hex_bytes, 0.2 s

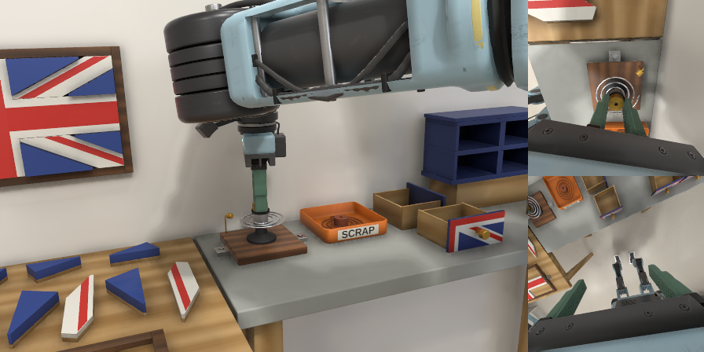R 351 -59 560, 0 100 0, 98 0 17, 110. L -15 235 747, 0 100 0, -7 0 100, 25. Camera 317, -1 25 97, 100 4 0

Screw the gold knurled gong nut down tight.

800800800800800800000800800800801801D8FFF1
